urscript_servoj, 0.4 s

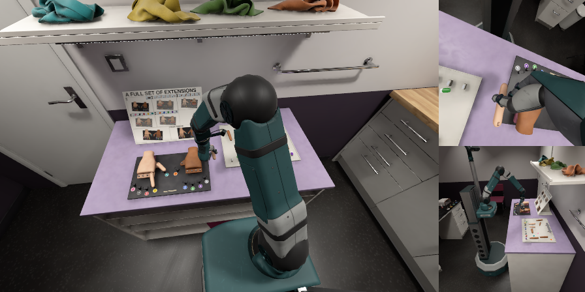R joints -21 30 112 37 -132, 509 136 104, 55 -27 -79, -70 37 -61, 0, tips 46 38 121, 21 50 122, 6 40 64. Torso joints 656. Base. Head -9 52. Camera 14 162 781, 61 -9 -78, -15 -99 0
servoj([-0.3698, 0.5273, 1.9475, 0.6449, -2.2956])
rq_move(255)
set_thumb([0.046, 0.038, 0.121])
set_index([0.021, 0.050, 0.122])
set_middle([0.006, 0.040, 0.064])
set_torso([0.656])
set_base([0.000, 0.000, 0.0000])
set_head([-0.1505, 0.9016])

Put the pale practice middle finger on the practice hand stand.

servoj([-0.6585, 0.5896, 1.8336, 0.6912, -1.9810])
set_thumb([0.041, 0.042, 0.121])
set_index([0.021, 0.048, 0.121])
set_base([0.000, 0.000, -0.0001])
set_head([-0.1479, 0.9008])
